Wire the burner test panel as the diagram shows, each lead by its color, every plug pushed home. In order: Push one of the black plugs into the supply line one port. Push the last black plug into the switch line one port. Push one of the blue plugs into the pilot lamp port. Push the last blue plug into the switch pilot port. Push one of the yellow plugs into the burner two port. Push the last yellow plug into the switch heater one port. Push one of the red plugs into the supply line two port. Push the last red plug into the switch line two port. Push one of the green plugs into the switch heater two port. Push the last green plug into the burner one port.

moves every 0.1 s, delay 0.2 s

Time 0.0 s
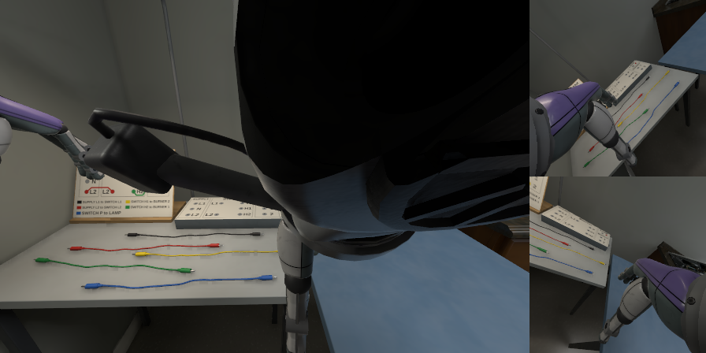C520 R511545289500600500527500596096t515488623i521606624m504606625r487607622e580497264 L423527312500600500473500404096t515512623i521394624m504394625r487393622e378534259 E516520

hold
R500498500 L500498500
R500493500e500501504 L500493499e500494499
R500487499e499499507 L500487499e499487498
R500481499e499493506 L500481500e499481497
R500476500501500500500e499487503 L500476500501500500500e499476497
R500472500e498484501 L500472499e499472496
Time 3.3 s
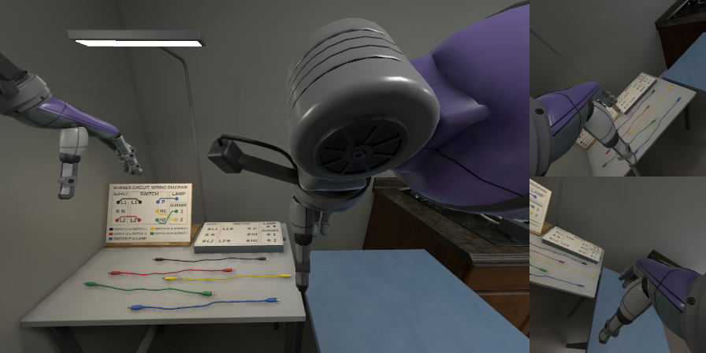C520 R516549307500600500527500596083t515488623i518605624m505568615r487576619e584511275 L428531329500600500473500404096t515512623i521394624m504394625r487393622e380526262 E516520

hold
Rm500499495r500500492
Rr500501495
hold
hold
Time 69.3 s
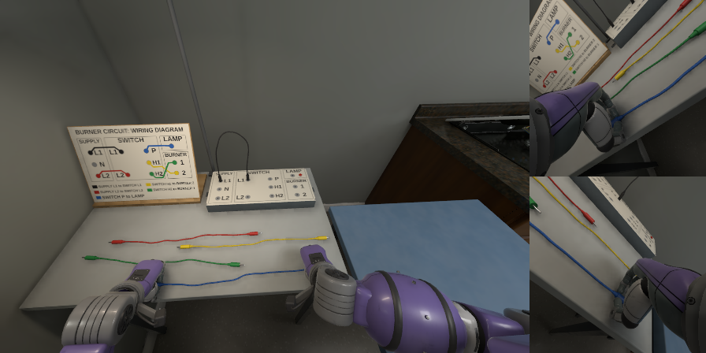C544 R534645300517598502490500600002t518534606i519559607m506543574r490540566e600588253 L426645290483599498509500400002t517466606i519443607m506456574r490460565e437602192 E497544

Rt501512495i502489495m500500497r500500497 Lt501488495i502512494m500500497r500500497
Rm500500497r500500497 Lt501491496i502510495m500500497
Rm500500497 Lt501495499i501507498m500500497r500500497
Ri502489494m500500497r500500497 Lt502494498i498507496m500500497r500499497
Rm500500497 Lt502492497i500509495m500500497
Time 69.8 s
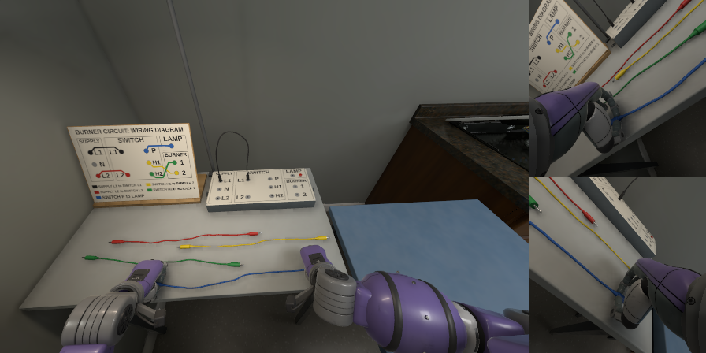C544 R534645300517598502490500600000t518536605i519557607m507543569r490541562e601588253 L426645290483599498509500400000t517464605i521444607m506456569r490460561e437602192 E497544

Lt502490495i501510494m500500497r500499498
Rm500500497r500501497 Lt502489495i502511494m500500497r500499498
R501501500 L500500500t502488494m500499498
R500494501499501500500 L500493502500499500500i502511493m500499498r500499499
R498484503499503500500t501510495m500501499r500501499 L502484505500498500500t501491496i502510494r500499499
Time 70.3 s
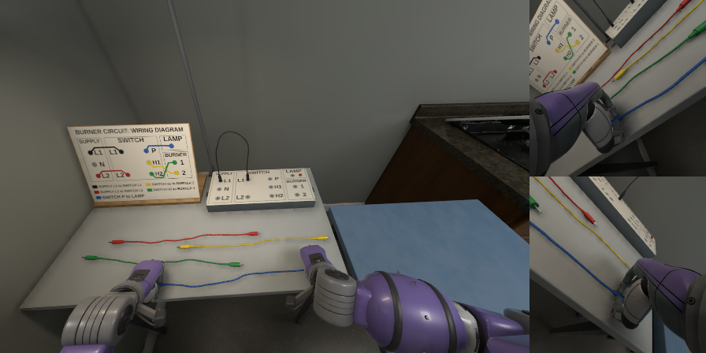C544 R534645300517598502490500600000t518537605i519557607m507544565r490541558e600588253 L426645290483599498509500400000t518465605i519444607m507456564r490458557e437602192 E497544

R493472509500507500500t501506497i502492496m500501499r500501499 L506474515500493500500t501495498i500507496e496508521
R488465516500512500500t500503499i501495498 L511467524500488500500t501497500i497505497e499514537
R485460523500514502500i501494497m500501499r500501499 L514464530500487499500t502496499i500506497e499516549
R486459526501514504500t501505498i501493496 L518464533501487497500t501494498i501507496e496514556
R492463530502512508500t501505498i501494497 L523466534503489493500t502491496i502508495e499510556
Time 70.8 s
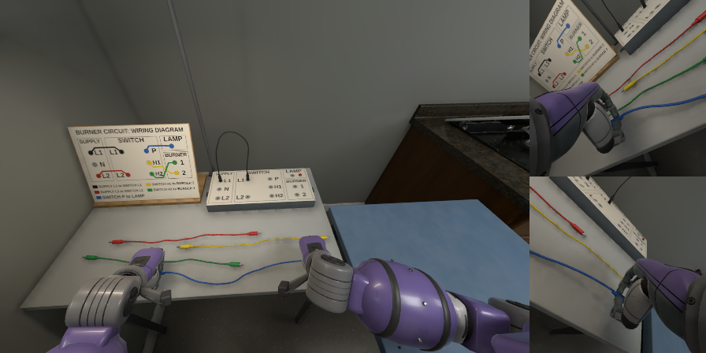C544 R530633305517599499503500600000t518536606i519557607m507544563r490542556e593591260 L430633297484599497522500402001t518465606i519444608m507455563r490457556e436607207 E497544

R497469533503510513500t501504498i501495497 L528471533504491490500t501490495i502509494e502505552
R502475534504507516500t500504498 L532476533505494487500t501489494i502511493e503501545
R505481533505505517500 L533480533506497485500t501488494i502512492e501499537
R506483532505504517500 L534482532507498483500e499497533
R505483531505504517500t501506497i501494496 L534482532508498483500i501513492e501497530
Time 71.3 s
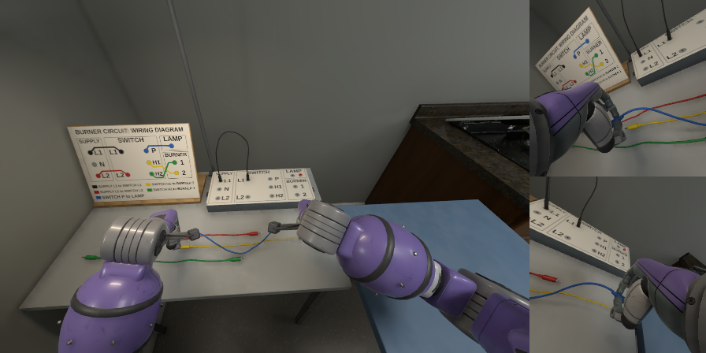C544 R527615322495600502522499598001t518535606i519557607m507545562r490543555e591589266 L445617315501600502538501407000t518464606i520444608m507455563r490457556e437610233 E497544

R505484531506504517500t501508496i501492495 L534483532508498484500e499495528
R505484532506504518500t501509496i501491495 L535483533507497484500e496493528
R505484532505505518500t501510495i502490494 L534482533507497484500e498492527
R504485532505505517500t501511495i502489494 L534483532508498483500e503493523
R504487532506505517500i502489493 L535485532508498483500e503493521
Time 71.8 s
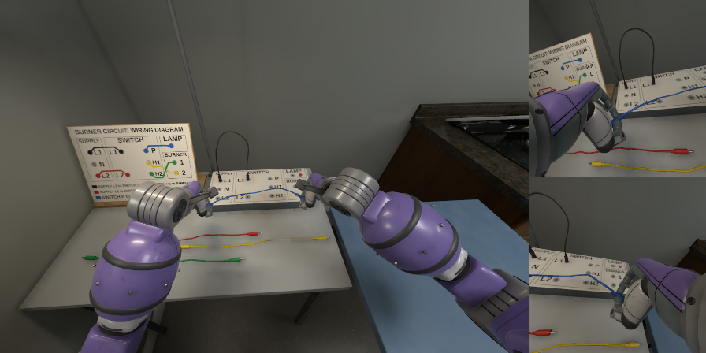C544 R528607338467594512529498596000t518536605i519557607m507545562r490543555e595587265 L463608332527595514542502409000t518464606i519444608m507455563r490457556e436607246 E497544

R504489531507505517500t501512495i502488493 L534486533508497483500e503493520
R504495529507506517500 L532490534509496483500e499492518
R503501527508507515500 L529496533510495484500e501495512
R502505525508508514500 L526503532510495485500e504497508
R502509524509509514500 L524507532511494484500e506498506
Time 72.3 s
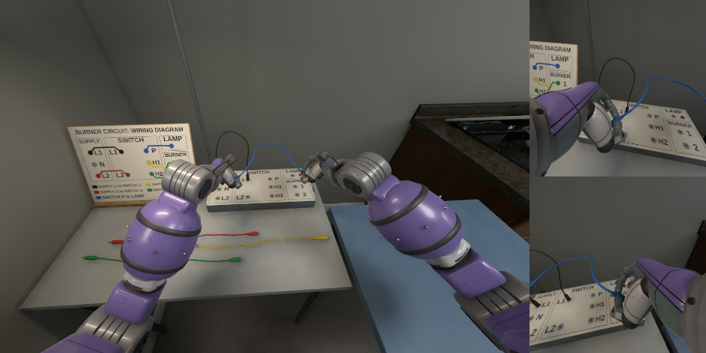C544 R530600357440575527540499592000t516537605i526555607m507545562r490543555e592589264 L484600352555578531548501412000t518464606i519444608m507455563r490457556e437602260 E497544

R502511524509510514500t505511495 L521511532511493485500e507499506
R501513524509510514500 L522513532511493485500e511498507
R501513524509509513500t506511494i495489492 L521513531511493485500e517498508
R501514524509509513500 L521513531511493486500e528499507
R499519523508509513500 L521519530510494487500e540501504
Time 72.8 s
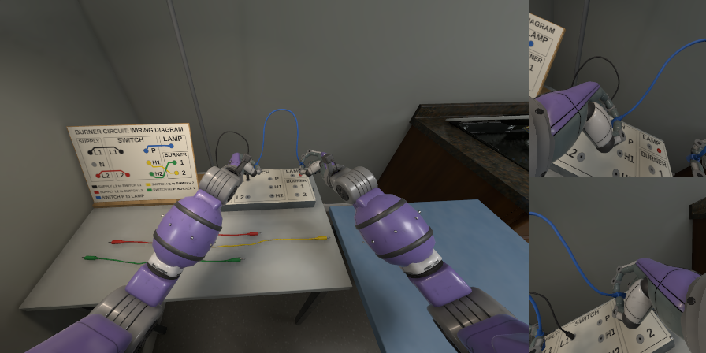C544 R530604371429551548555498584000t515538605i527555607m507545562r490543555e581598261 L497603371569552550559501419000t518464606i519444608m507455562r490457556e443600265 E497544

R497525521507508511500i502488492 L520525527508494489500e543499504
R494531515504505507500t502511495 L516531518505496493500e534496505
R492533510502503503500 L511533511503498497500e524495505
R492528506 L507530506e518495505
R493524504 L506526503e516495504
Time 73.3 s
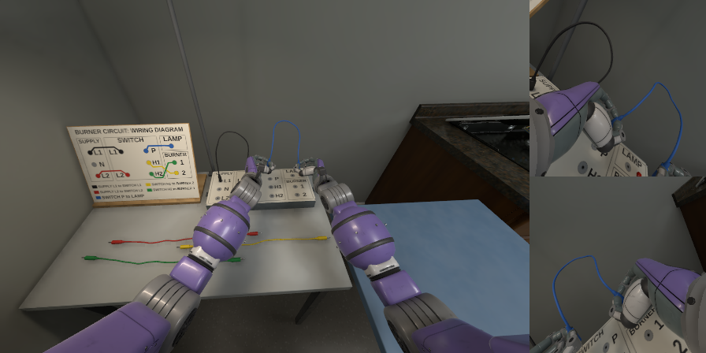C544 R529615383428531561565500576000t520536606i519557608m507545562r490543555e565603262 L507614385572531562566500425000t518464606i519444608m507455562r490457556e460599268 E497544

R497512503 L504514502e511496502
R499505501t501510495i502490493 Le505499500
Rt500506498i501494496 Lt502490496i503512492
R500500499t500504499i501495497 Lt501495499i502508495
Lt501496499i502507495
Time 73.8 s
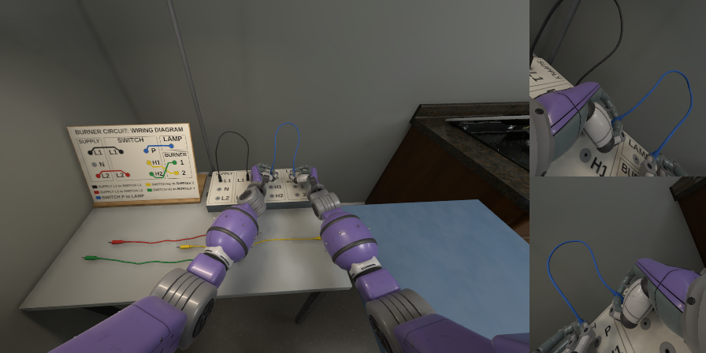C544 R527623384428531562565500576000t520536606i519557607m507545562r490543555e561604263 L509623386571531563566500425000t518464606i519444608m507455562r490457556e465597269 E497544

Rt500505498
hold
hold
hold
hold
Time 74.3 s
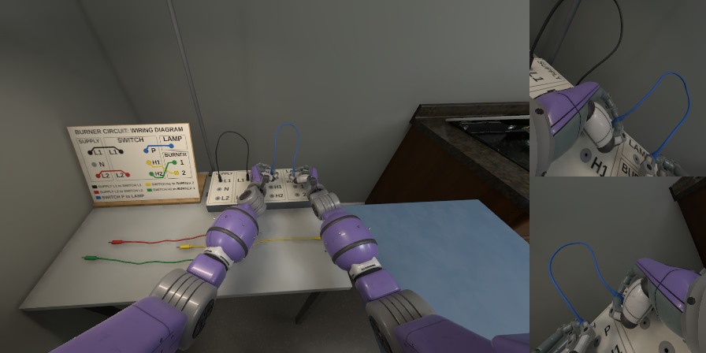C544 R527623384428531562565500576001t519535607i519557607m507545562r490543555e561604263 L509623386571531563566500425001t519466607i520444607m507455563r490457556e465597270 E497544

hold
hold
hold
hold
R500500505501503500500
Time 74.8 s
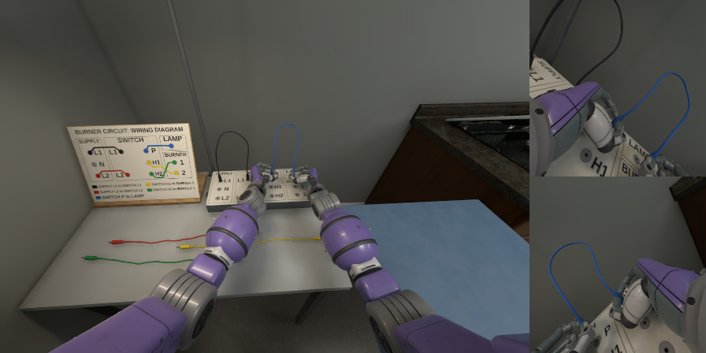C544 R527623384428531562565500576001t519535607i519557607m507545562r490543555e561604263 L509623386571531563566500425001t519466607i520444607m507455563r490457556e465597270 E497544

R500500510501507499500 L499501500
R500500512501509498500t500506497i501494496
R500500512502510498500 L499502500e494499503
R501500512502509499500t500507496i502493495 Le492498504
R499501510501508499500t500509496i502491495 L499501500
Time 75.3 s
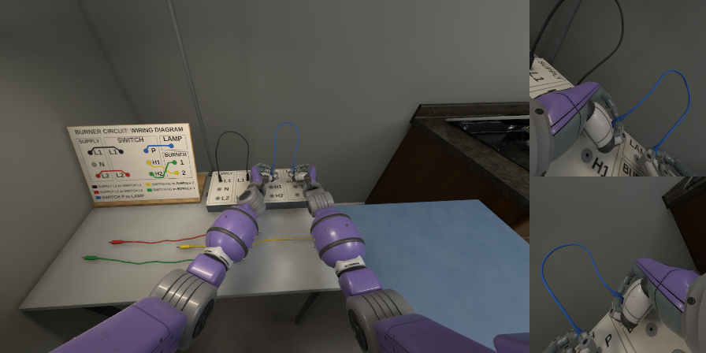C544 R528623388435531569572498569001t519535607i519557607m507545562r490543555e552604264 L509623386571531563566500425001t519466607i520444607m507455562r490457556e465597269 E497544

R499502505t500510495i502490494 L499501500499501500500
R499503501t500509496i501491495e496499502 L499502500
R500503500t500505498i501494497e502500501 L500502501500500500500e498499502
R500503500e501500501 L501503500e499499502
R500504500e500499501 L500504500e499499502
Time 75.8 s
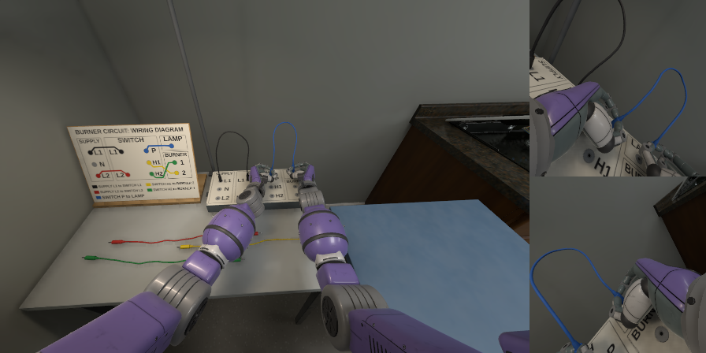C544 R528624392442531575578496562000t519536606i519557607m507545562r490543555e540602267 L509624387572531562566500425001t519466607i520444607m507455562r490457556e462597271 E497544

R500504500e500499501 L500505500e500499502
R500505500e500499501 L500505500e500499502
R500505500e500500501 L500504500e500499501
R501505498499500499500e503501499 L498503499499500501500e495500501
R501504497497500498500t500507496i501492495e506503496 L496503497498500502500t500493497i500507496e489501500
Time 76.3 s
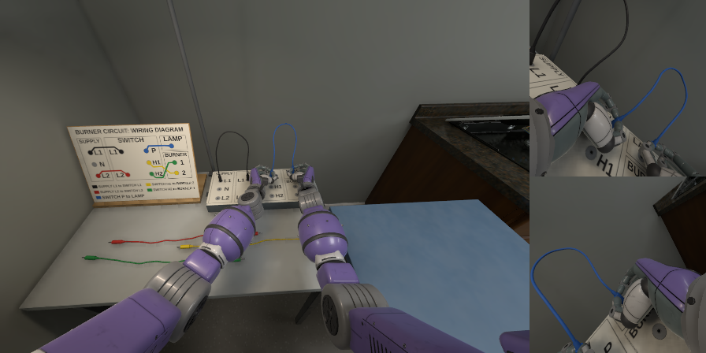C544 R528626392442531575578495562001t519535607i519557607m507545562r490543555e540602268 L509626387572531563566500425001t519466607i520444607m507455563r490457556e461596272 E497544

R502503496497500498500t499509496i501491495e508503495 L496503496497500503500t500491496i501508495e487502500
R502503495496501498500t500510495i502490494e510503495 L496503496497500504500t500490496i501509495e487501500
R501504496493501495500t500511495i503489493e513502499 L498503497495500506500t500489495i502511493
R500505498491500493500t500512494i502487492 L499504498492500508500t500488494i501512492
R501503500494500496500 L500505499494500506500t500487493i502513491
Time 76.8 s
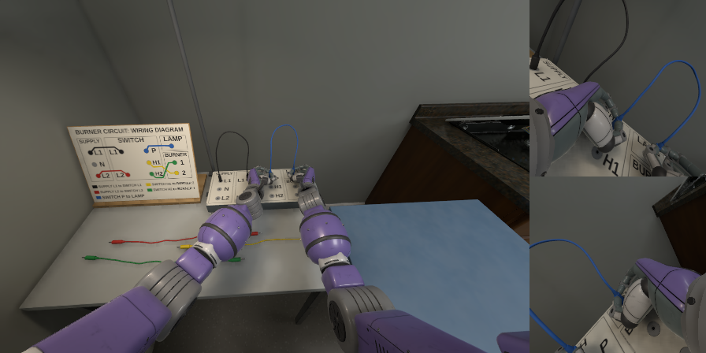C544 R528627390445539573579495562000t520536606i522557607m507545562r490543555e545603266 L507627385569538561566500425001t519465607i519444608m507455563r490457556e455596273 E497544

R502502501i496489493
R502503500499500499500 L499504500499500501500i500513491
hold
R500503499
hold
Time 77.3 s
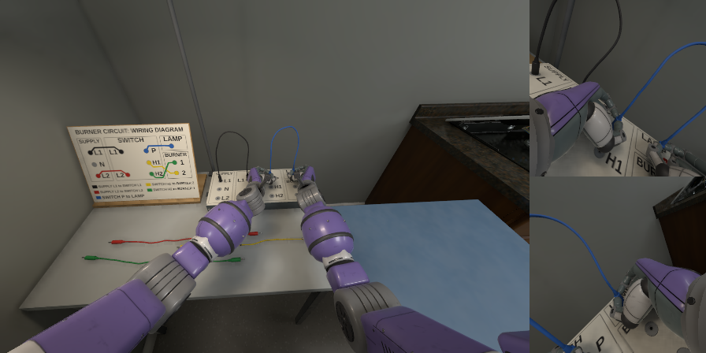C544 R529628390446545571578495562001t518536607i518557608m507545562r490543555e547603267 L507628385567545559566500425001t519465607i519444607m507455562r490457556e454595275 E497544

hold
hold
hold
hold
hold
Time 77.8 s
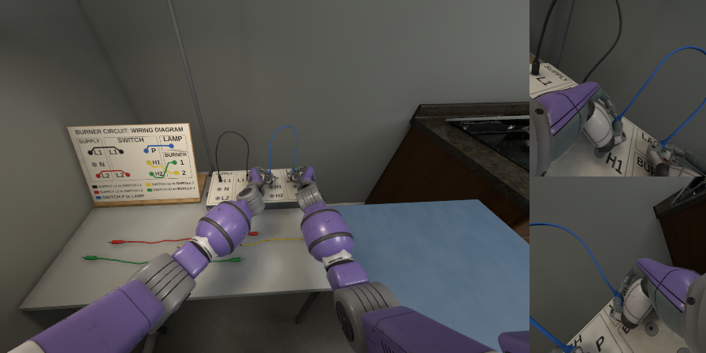C544 R528628390446545571578495562001t518536607i518557608m507545562r490543555e547603267 L507628385567545559566500425001t519465607i519444607m507455562r490457556e454595275 E497544

hold
R500502499495500497500 L499501499496500504500
R500502499491501493500t502516490i504484488 L500501499493500508500t501483491i503516489
R500502499489501492500t502517490i504483488e511496508 L500501499491500510500t501484492i503515490
R500502498490500493500i504483487e514494510 L500501499491500510500t501483491i503517489
R500504498494500495500e511496506 L500503499t501482490i503517488
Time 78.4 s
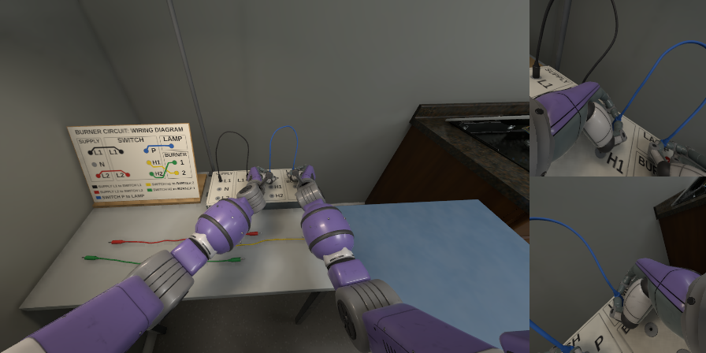C544 R529628390450554568578495562001t518536607i518557608m507545562r490543555e549602269 L507628385563554556566500425001t519465607i519444607m507455563r490457556e452592278 E497544

R499506498497500498500e507498503 L500505498498500502500
R499507497e506500501 L500507497
R498509497e505500500 L500509498
R498510497e504500500 L501510498
R498511497e503501500 L501510498
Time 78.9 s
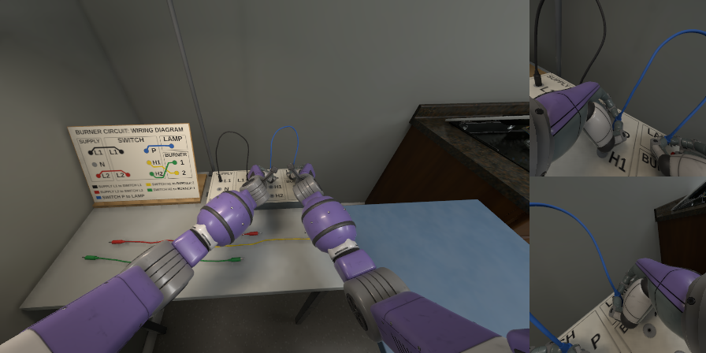C544 R529629390453561564578495562001t519536607i519557607m507545562r490543555e553600272 L507629385559561552566500425001t519465607i519444608m507455562r490457556e453591279 E497544

R498512498e503501500 L501511498
R498512498e503500500 L500512498
R498512498e501500499 L501510498
R498511497t498515492i504481487e499501499 L501510498i503519487
L500511498
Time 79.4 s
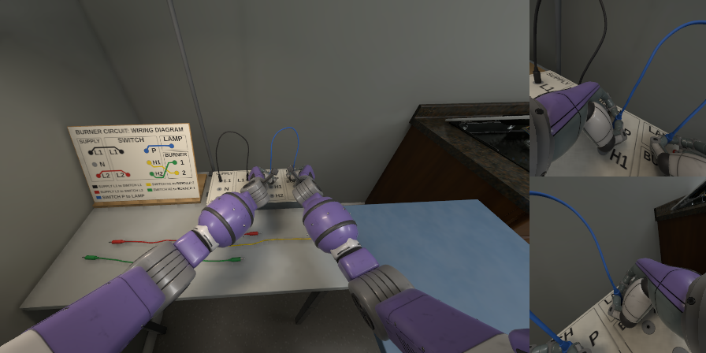C544 R529630390453561564578495562000t521537606i519559608m507545562r490543555e555599273 L507631385559561552566501425001t520465606i519443608m507455562r490457556e454591279 E497544

Lt500482489i503518488
Rt499516490i504482489
hold
R498509498
R498507499496501499500
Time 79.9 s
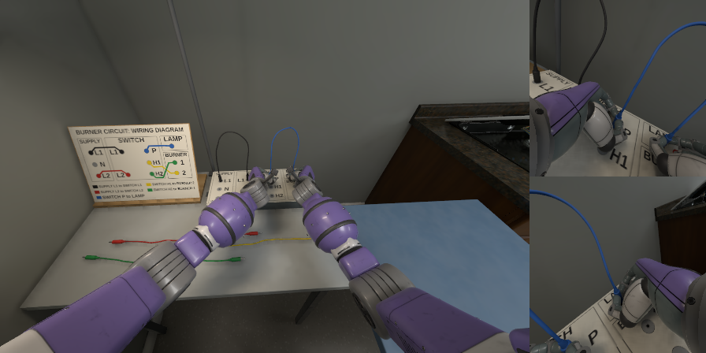C544 R529631390454561564578494562000t521537606i518559608m507545562r490543555e555599273 L507631385559561552566501425001t521464606i519442608m507455562r490457556e454591280 E497544

R498506499493501497500
R498507499495500498500
R498507499
R499508498
R498509498
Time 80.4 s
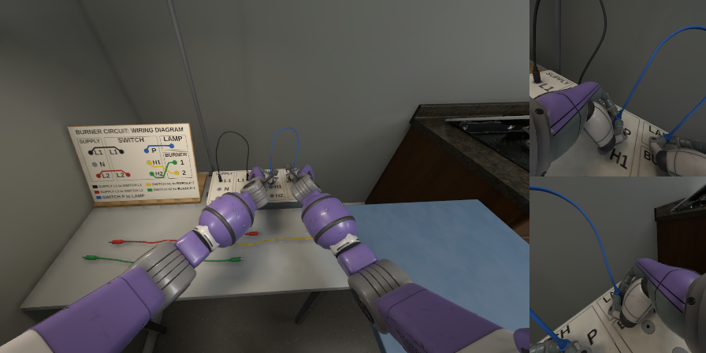C544 R529631390456566561578495562000t521537605i518559608m507545562r490543555e555598275 L507631385559561552566501425000t521464606i519442608m507455563r490457556e454591279 E497544

hold
hold
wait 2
R499505499 L500505498
R500502499 L500502498
R500499499e505499501 L500499498
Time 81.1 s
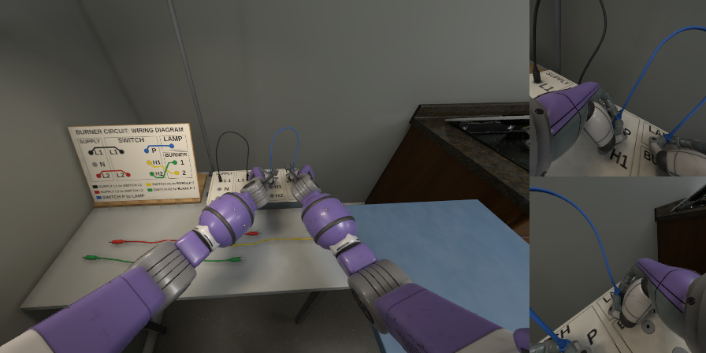C544 R529631390456566561578495562000t521537605i518559608m507545562r490543555e555598275 L507631385559561552566501425000t521464606i519442608m507455563r490457556e454591280 E497544

R499497499e506498502 L500497498
hold
R499498499500500500500t499514491i504483489
Rt499516490i504481488 L500498499
hold
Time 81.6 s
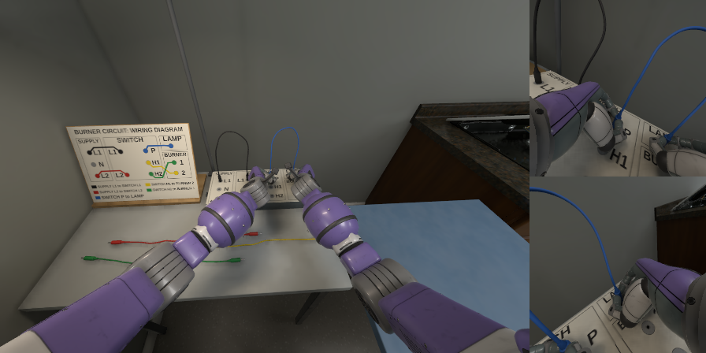C544 R528631389456567560578496562000t520537606i518559609m507545562r490543555e556598274 L507630384559562552566500425000t520464606i518442609m507455563r490457556e453591278 E497544

hold
hold
hold
hold
R501504498t501513492i503485490 L500503498t501486492i504516490
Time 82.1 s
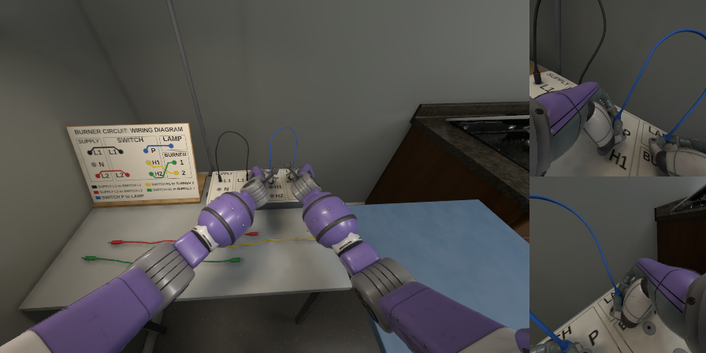C544 R528630389456567560578495562000t519537606i518558609m507545562r490543555e556598274 L507630384559562552566500425000t519464606i518442609m507455562r490457556e453591278 E497544

R501507498t500505497i501494496 L500506498t500494497i501507496
Rt500499500i500501500 Lt500501500i500499500
hold
R500503499t499498500i500502500 L499503499t500503501i500498500
R500500500t500497501i500502500 L499500499t500503501i500498500
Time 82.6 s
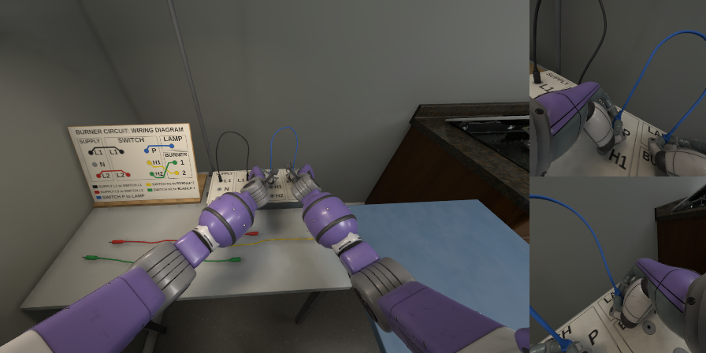C544 R529631390456566561578495562001t520536606i518560609m507545562r490543555e556598275 L507630384559561552566500425001t519464606i518441609m507455562r490457556e454591279 E497544

R500499500t499494500i499505499m500500501r500499501 Lt500506500i500494499m500500501r500500501
Rt499494501i499505499m500499505r500499505 Lt499505500i499495499m500501505r500502505
Rt499496500i500503499m500498507r500498508 L500501500t499503499m500501506r500501505
Rt499499500m500498508r500498508 Li500500499m500500506r500501505
Ri500499500m500500506r500499505 Lt499500500m500500506r500501505
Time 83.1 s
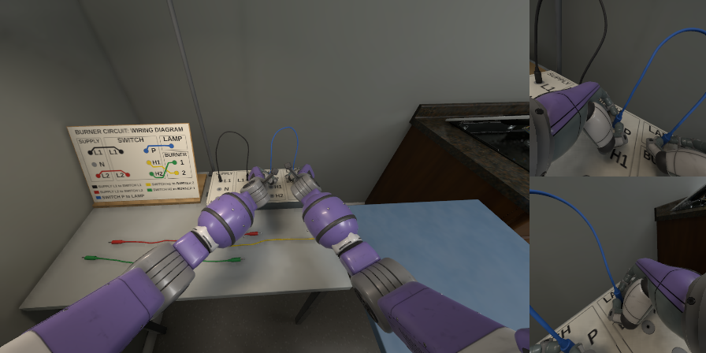C544 R528631390456567560578495562009t519531606i518564608m507545564r490542557e556598275 L507630384559562552566500425009t519470607i518436608m507455564r490458557e453591279 E497544

Rm500500505r500499503 Lm500500505r500501505
R500501499 Lm500501504r500501504
R500502499r500500501
hold
hold
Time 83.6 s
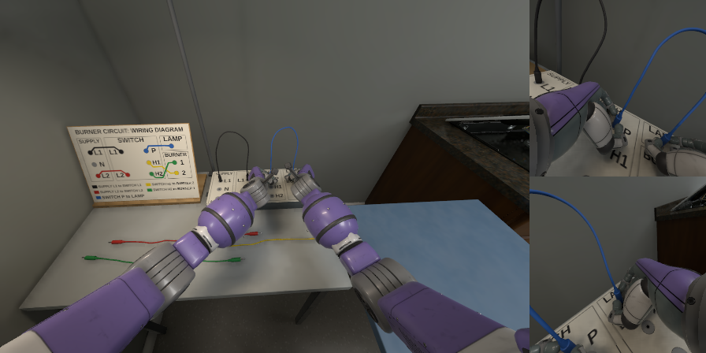C544 R528631389456567560578495562009t518530606i518565608m507543574r490540565e556598274 L507630384559562552566500425010t518471606i518435608m507456573r490460565e453591279 E497544

R504492495r500500501e512500498 L497497498
R508484489e520501493 L495493495
R510478484 L494490494
R510477480499498499500 L494490494
R510480472498495496500 L493490493
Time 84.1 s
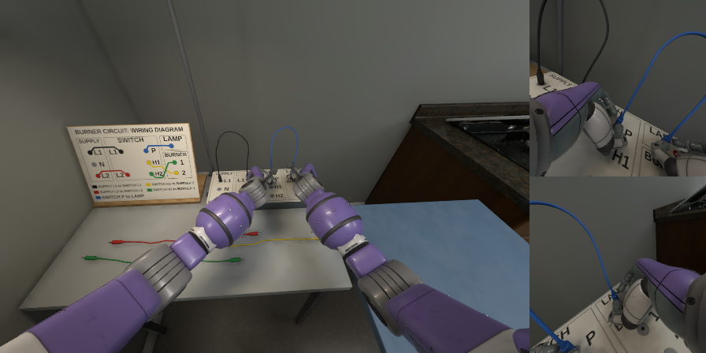C544 R531626386456567560579495562009t518530606i518565608m507543574r490540566e563599271 L506628383559562552566500425009t518471607i518436608m507457574r490460566e450592277 E497544

R510483463496493492500 L492489492500501501500
R508486456495491490500e535499478 L492489491e482501497
R507488453494489489500e537495478 L491488490499501501500
R507490452494489488500e536493479 L491490487499501502500
R507490454494489488500e534490481 L492491484499502503500
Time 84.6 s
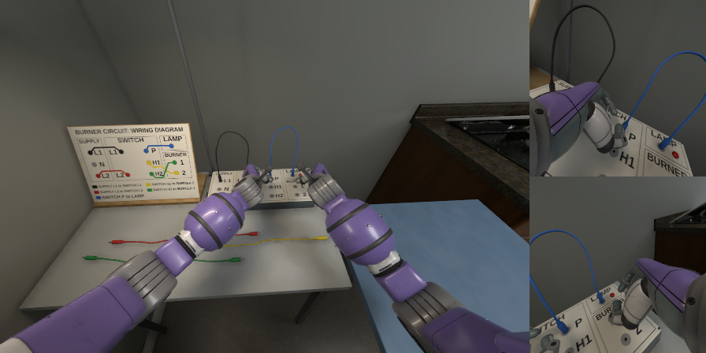C544 R536617367459575552570490570009t518530606i518565608m507543574r490540566e579599261 L501622378559562551565501424009t518471606i518436608m507457574r490460566e442593275 E497544

R507494457493488488500e531488484 L492494481498503505500
R506497463493488488500e528486487 L492492480498503505500
R506503471494489488500 L491495479498503505500
R507507478494488488500 L491495479498503506500
R506511485493488488500 L492495479498503506500
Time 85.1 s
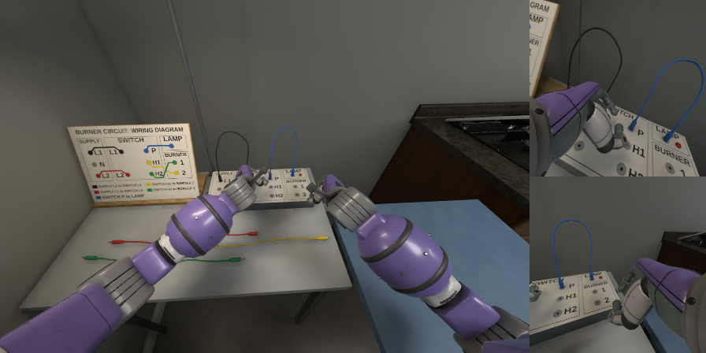C544 R540614344468588535551485585009t518530606i518565608m507543574r490540566e595593252 L497618369556568547562503422009t518471606i518436608m507457574r490460566e432594271 E497544

R506514490493489488500 L492495478498504506500
R506515492494489488500 L492496479497504506500
R506515492494489488500 L491495479497503506500
R506515492494489488500 L492495478498503506500e484496495
R506516492494489488500 L492495478498503506500e484495495
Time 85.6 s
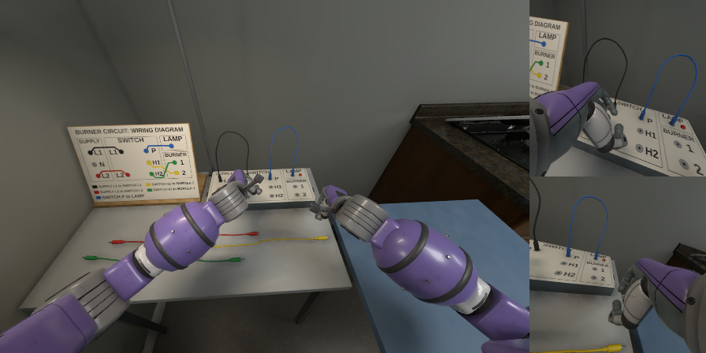C544 R544621336484597519529486595009t518530606i518565608m507543574r490540566e601588253 L492615356551576541557507418009t518471606i518436608m507457574r490460566e424594267 E497544

R505516492494489488500 L492495479498503506500e486496495
R505516492494488488500 L492495480498503505500
R506517490494489488500 L493497483498503504500
R508519488494489489500 L495496485498503504500
R510521486495491490500 L495497486498502504500
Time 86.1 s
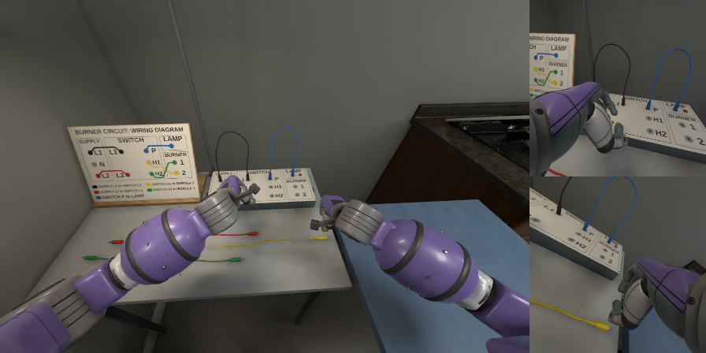C544 R548630331504600507505493600009t518530606i518565608m507543574r490540566e603585254 L487613345545582536551510415009t518471606i518436608m507457574r490460566e417592264 E497544

R510520485496493492500 L495497487498502504500
R506512490498496496500 L497498492
hold
hold
R500500501500500500500
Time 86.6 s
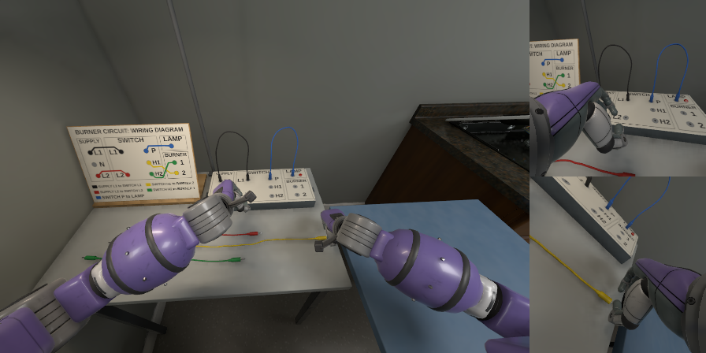C544 R552638325517599501492500600009t518530606i518565608m507543574r490540566e605583252 L485611339541585533548511413009t518471606i518436608m507457574r490460566e414591263 E497544

hold
L500500500500501501500
L500500500500502502500e501502498
L498501500500504503500e505508493
L496501499500505505500e508512487
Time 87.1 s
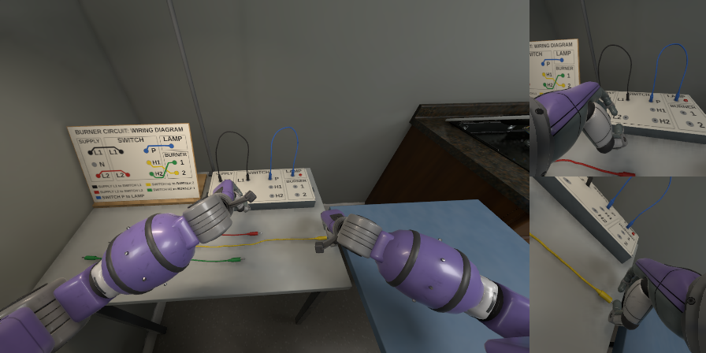C544 R552638325517599501492500600009t518530606i518565608m507543574r490540566e605583252 L485611339540586532547511412009t518471606i518436608m507457574r490460566e414591263 E497544

L492503499500507507500e510515483
L488504499500508509500e513517479
L481509498500508512500e515520474
L474511497500507513500e516519471
L467517494498507514500e516518467
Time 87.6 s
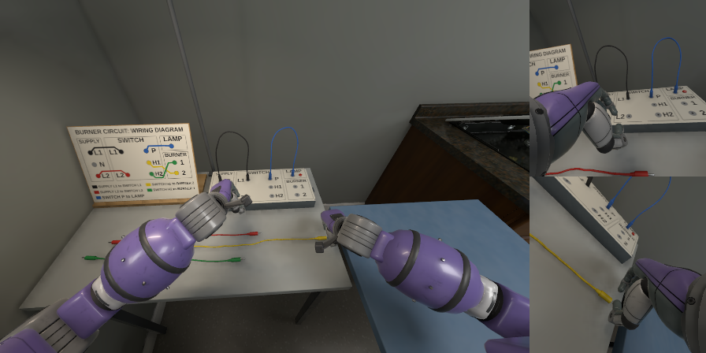C544 R552638325517599501492500600009t518530606i518565608m507543574r490540566e605583252 L480613338533591527534515407009t518471606i518436608m507457574r490460566e420599252 E497544

L460521490497507516500e517516464
L455525486496506517500e517514462
L453527481495505517500e516511463
L451528477494505517500e516508464
L454525475493504516500e514505468
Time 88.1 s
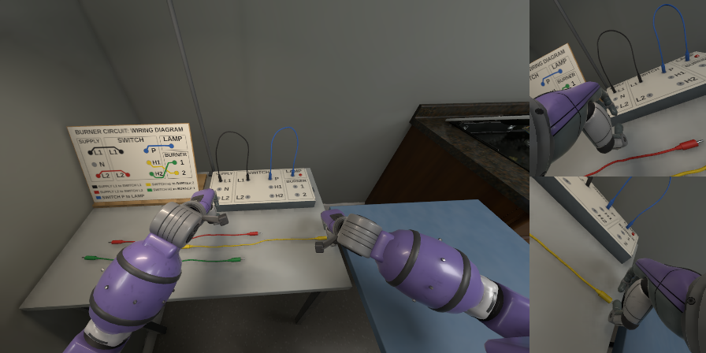C544 R552638325517599501492500600009t518530606i518565608m507543574r490540566e605583252 L458624332509598519517518403009t518471606i518436608m507457574r490460566e428607233 E497544

L458524474493503515500e513503472
L467519478494503512500e510502478
L476514482495502508500e507501484
L486508489497501505500e504500491
L495503496e502500497
